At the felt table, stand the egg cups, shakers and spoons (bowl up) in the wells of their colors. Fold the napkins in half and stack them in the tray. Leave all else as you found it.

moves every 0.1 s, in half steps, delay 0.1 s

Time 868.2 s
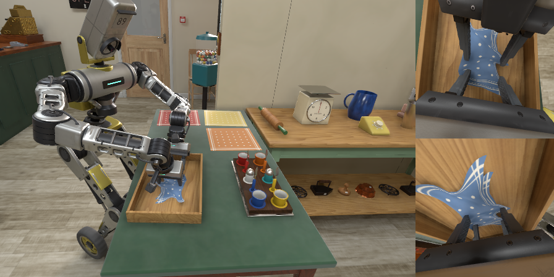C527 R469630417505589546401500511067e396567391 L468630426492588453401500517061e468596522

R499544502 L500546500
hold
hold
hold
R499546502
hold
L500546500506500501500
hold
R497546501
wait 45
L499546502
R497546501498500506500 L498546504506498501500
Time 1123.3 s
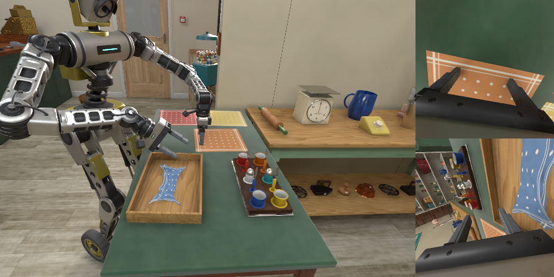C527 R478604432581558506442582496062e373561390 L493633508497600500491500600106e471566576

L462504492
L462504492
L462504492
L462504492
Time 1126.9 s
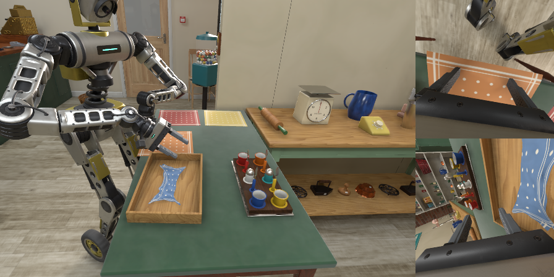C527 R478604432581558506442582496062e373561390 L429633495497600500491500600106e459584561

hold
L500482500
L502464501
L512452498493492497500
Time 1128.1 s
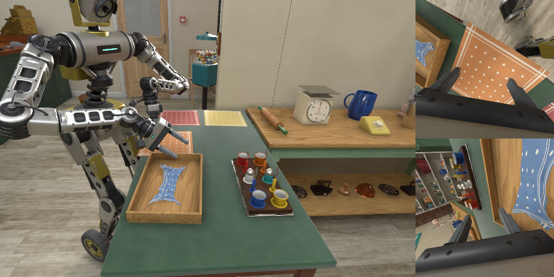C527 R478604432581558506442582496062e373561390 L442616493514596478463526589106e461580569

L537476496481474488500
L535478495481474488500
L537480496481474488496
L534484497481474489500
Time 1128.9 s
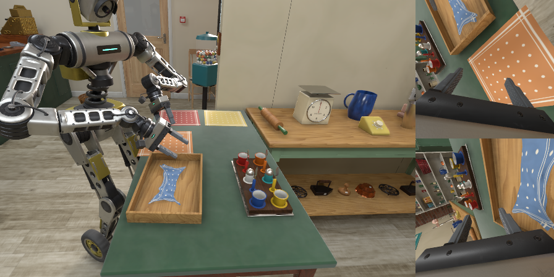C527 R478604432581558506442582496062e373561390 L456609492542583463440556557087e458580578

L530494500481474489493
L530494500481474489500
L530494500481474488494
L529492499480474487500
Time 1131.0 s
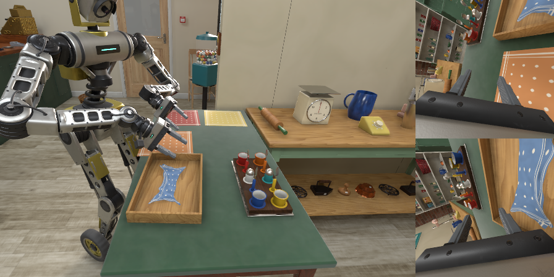C527 R476604433581558506442582496062e372561391 L472605493578554468442582496060e447587580

B453500499
B445500499
B439500500
B436500500
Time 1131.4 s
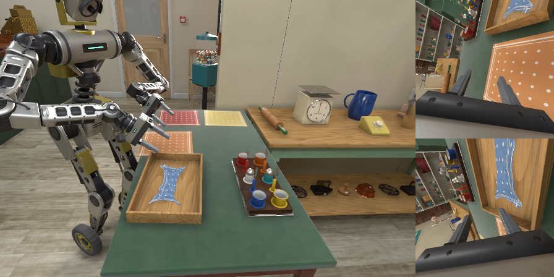C527 R457604442581558506442582496062e355561400 L453605503578553467443582496060e430587588

R500500500 B436500499
B438500499
B442500500
B449500500
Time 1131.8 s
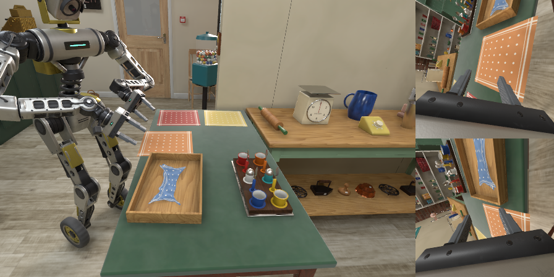C527 R432604455581558506442582496062e330561412 L428605515578553467443582496060e406587601

B458500500
B469500500
B481500500
hold
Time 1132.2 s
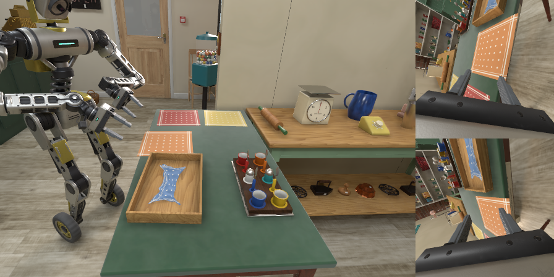C527 R417603463582558506443582496062e313561421 L413604523578553467443582496060e389587609

hold
R503504499 L503504499 B500500500
R502514501 L500512500
R500526504 L499526502
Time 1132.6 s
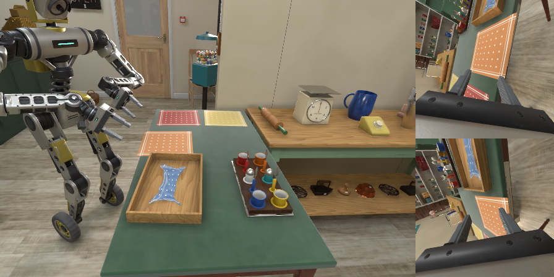C527 R417604463581558506442582496062e312561422 L413605523578553467443582496060e387587610

R503544503 L504544502
R507556503 L506554502
R507562505 L504558502
R505564504 L504560502
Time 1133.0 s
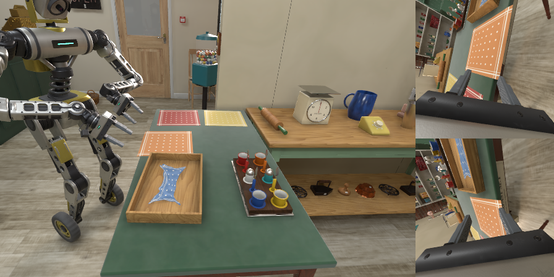C527 R418614464581558506442582496062e312565424 L413615524578553467443582496060e385588612

R507564505 L504562502500500500500
R510562507 L507562503
R522556505 L519556502e503500497
R533548505 L532546503
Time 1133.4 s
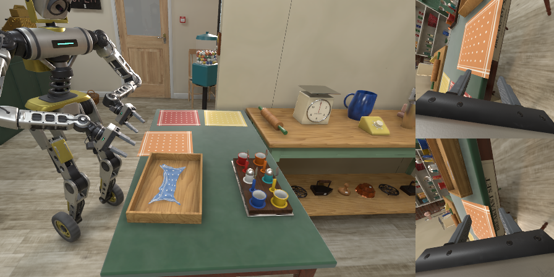C527 R420628465581558506442582496062e313573430 L415628524578553468443582496060e382589613

R540530504 L541528505
R540514502 L541514505
R534504502 L536504503
R525502502 L526502500
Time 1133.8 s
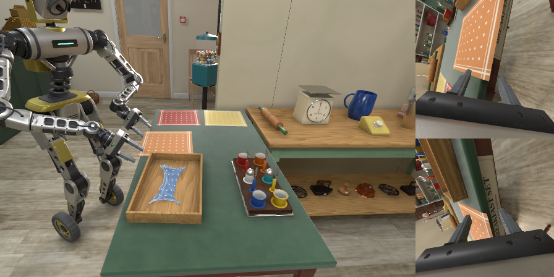C527 R428633466582558506443582496062e321576435 L423634525578553468443582496060e385588613

R513502501 L513500501
hold
L500500500
hold
hold
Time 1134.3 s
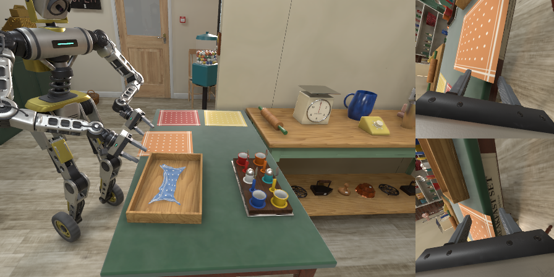C527 R430634466581558506442582496062e324576437 L426634525578553468443582496060e386587613

hold
R504496500 L502496501
R506492501 L504492500
R508488501 L506488501
R506486502 L504486500
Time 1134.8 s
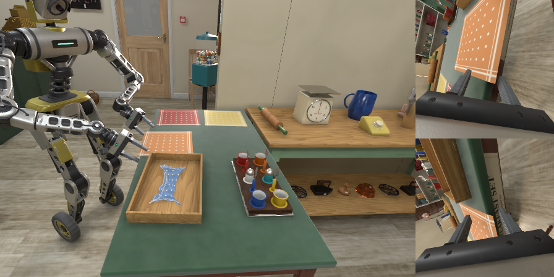C527 R431633466581558506442582496062e324576436 L426633525578553468443582496060e386587613

R504484502 L504484500
R503484499500500500495 L504484500500500500495
R502484501 L500486500
R498488499500500500493 L500484500501498498493
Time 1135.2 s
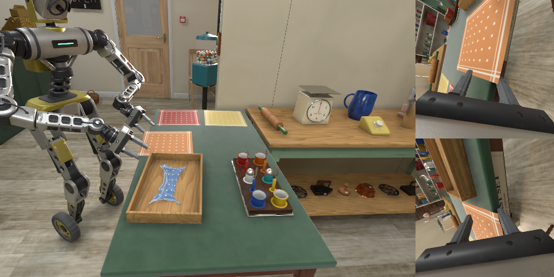C527 R432629466582558506442582496057e325574435 L427630525578554468442582496055e387586613

R496492498 L498490499
R498492499500500500491 L501490498498500499491
R496496500 L498494499
R494500499500500500491 L501494498499500497491
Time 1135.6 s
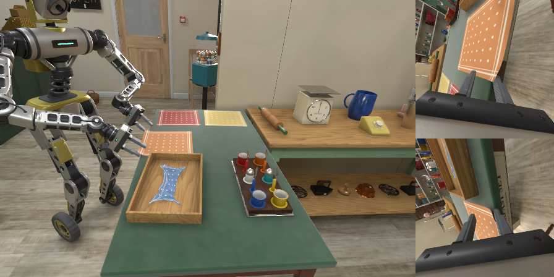C527 R432627466581558506442582496041e325573434 L426628525578554468442581496039e387586613

R494502499 L494502499
R494504499500500500492 L492504499500500500492
R494504499 L494504499
R494504499500500500491 L494506499500500500491
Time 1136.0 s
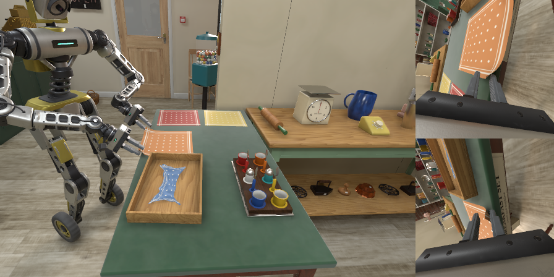C527 R430628466581558506442582496024e324573434 L425628525578553468443582496023e387586613

R494504499 L494506499
R494506499500500500494 L494506499500500500495
R496506500 L496504500
R496506500500500500495 L496504500500500500493
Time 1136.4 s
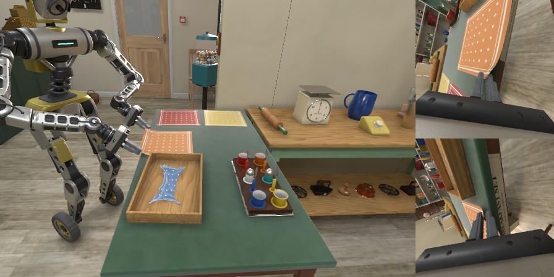C527 R429629466581558506442582496008e322574434 L424629524578553468443582496008e386587613

R496506500 L496506500
R496506500 L496506500
R496504498
L498502499
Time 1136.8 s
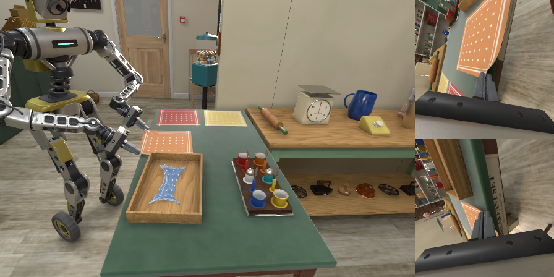C527 R428630466581558506442582496002e322575434 L423630525578553468443582496002e385587613

hold
hold
hold
R502488501 L502488501
R502476501501500498500 L504476502501500498500
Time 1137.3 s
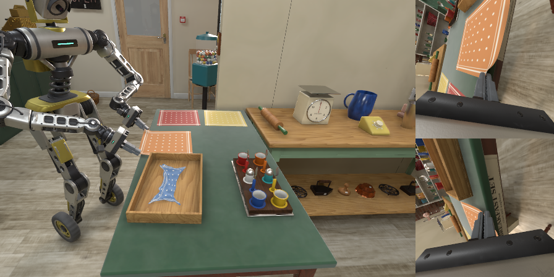C527 R428630466581558506442582496002e321575434 L423630524578553468443582496002e385587613

R504462500 L504462500
R506452501501500498500 L504452500502500496500e516488503
R506446501499500497500 L506446501
R504448500500500496500 L506448501501500498500
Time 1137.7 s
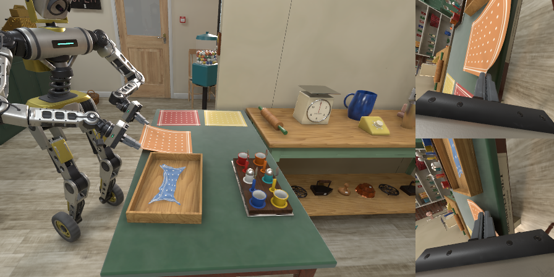C527 R429621466582557506444582496002e322571432 L424621525579552468444583496002e387586614

R506446501 L507446499500500496500
R506446501502500496500 L507446499
R506446501500500496500 L509446500500500496500
R506446501500502496500 L506446501500502496500
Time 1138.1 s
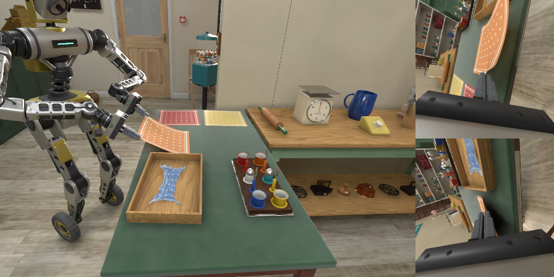C527 R430610466584554506446584497002e322567429 L425610524580550468446584496002e390583614

R506446501500502496500 L506446501501502494500
R504446500500500496500 L507444499
R504446500500500496500 L507446499502500496500e521486492
R504444500501502494500 L507446499501500494500
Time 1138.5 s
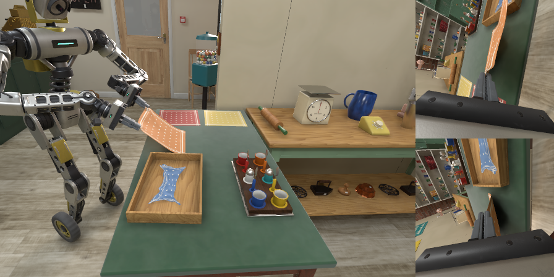C527 R431598466586552505449586497002e323563426 L427598524581548467449586497002e393581613

R503446499502502494500 L506446501501500494500
R502446496502500494500 L503446497501502494500
R497446492501502494500e497472486 L500446491501502494500
R494446489501502494500e494472484 L497448488501502494500
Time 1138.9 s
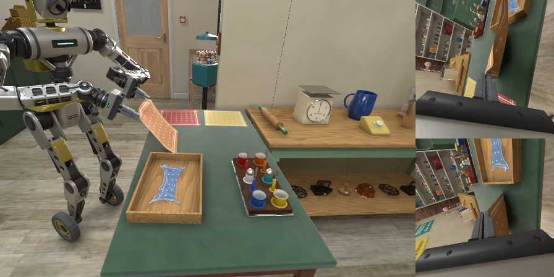C527 R432586466588548505452588498002e323559424 L428586524583544467452588498002e397579611

R489448486501502494500e487480485 L493448486501502494500
R484450482501502494500 L490450483501502494500
R480452480499504493500 L487452479499504493500
R479454478499504493500 L487454479500504491500
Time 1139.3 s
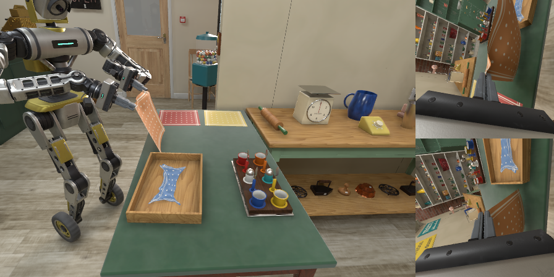C527 R429575462590544503456590499002e320554421 L426575521585541465456590499002e400579605

R479454478501504494500 L485454478501504492500
R479454478501502494500 L484454478501502494500
R479456478501502494500 L485454478501502494500
R479456478501504494500 L485456478501504494500e516486457
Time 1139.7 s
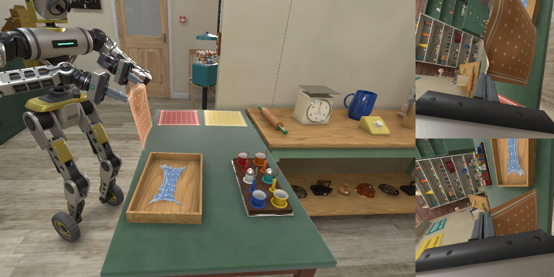C527 R424565457592539501461592500002e314550418 L423565516586536463461592500002e403578596

R482460481501504494500 L487462479501504494500
R485466485501502494500 L490468483501502494500
R488476488 L492474488500502496500
R491482492499502497500 L495480491499502497500
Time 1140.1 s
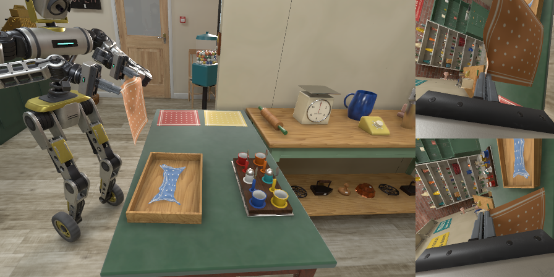C527 R420557454594535499465594501001e309546416 L420557512586533462465594501002e406576587

L497490497
hold
R501500498 L500500500
hold
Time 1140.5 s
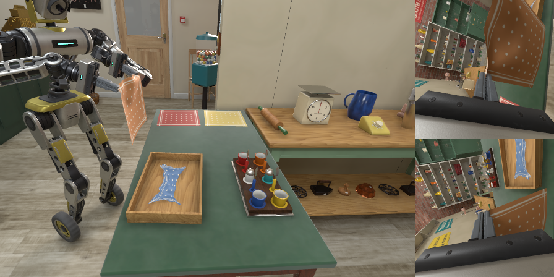C527 R419555453594535498465594501001e307545415 L419556511586532461466594501002e406575584

hold
hold
hold
hold
